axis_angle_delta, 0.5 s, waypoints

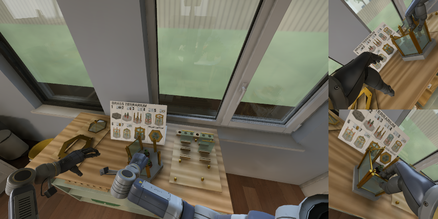R 421 101 155, 15 0 -99, 95 -28 14, 0, tips 14 40 123, 24 51 125, 5 52 124, -10 43 56, -22 42 51. L 446 354 174, 26 -22 -94, -72 60 -34, 96, tips 15 12 123, 21 -106 124, 4 -106 125, -13 -107 122, -28 -104 102. Base. Camera 117 -5 802, 75 -7 -65, -9 -100 0

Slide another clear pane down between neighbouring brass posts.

right position: 0.1 0.0 0.4; rotation: -0.69 0.68 0.27 0.1; gripper: 1.3; thumb: 0.0 -1.0 0.0; index: 0.0 1.2 0.0; middle: 0.1 1.0 0.0; ring: 0.0 -0.1 0.2; little: 0.1 -0.1 0.1
left position: 0.0 0.0 0.0; rotation: 0.46 -0.89 -0.01 0.1
base: 0.0 0.0 0.0
